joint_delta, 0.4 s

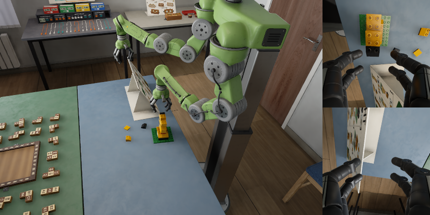R joints 29 22 59 27 126 140 70, 546 -464 317, -1 0 -100, 89 45 -1, 60, tips 19 -38 147, 18 38 147, -18 38 146, -18 -38 147. L joints -53 -24 60 71 128 137 9, 304 -95 194, 0 -1 -100, 99 15 0, 54, tips 19 35 146, 18 -35 146, -18 -35 147, -18 35 146. Torso joints 847. Base. Camera 347 933 1074, -3 -76 -65, -100 3 2

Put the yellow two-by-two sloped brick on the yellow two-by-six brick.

R402519446477575393248501t500500500i500500500m500500500r500500500 L654452522533482523477501t500500500i500500500m500500500 B500500500
